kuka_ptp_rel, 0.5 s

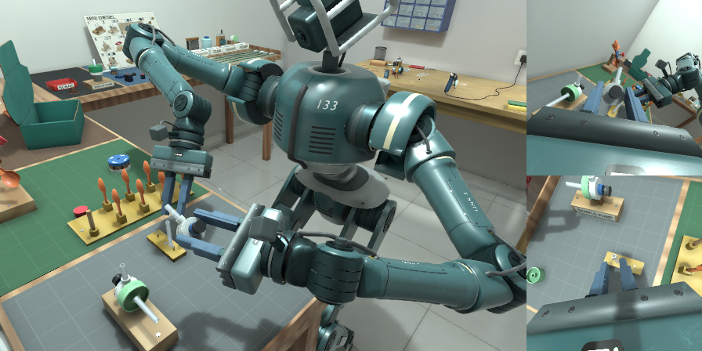R joints 121 36 -113 123 -107 53 67, 462 -52 83, 54 31 -78, 50 -87 0, 20. L joints 55 52 -47 100 -44 40 -43, 525 105 164, 29 -96 -4, -91 -29 29, 37. Torso joints 242. Base. Camera 755 437 489, -65 -57 -51, -67 74 3

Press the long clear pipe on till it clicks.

R: PTP_REL {A1 -3.31, A2 -2.96, A3 -2.02, A4 -3.72, A5 -3.90, A6 -2.49, A7 1.29}
L: GRIP(0.0)
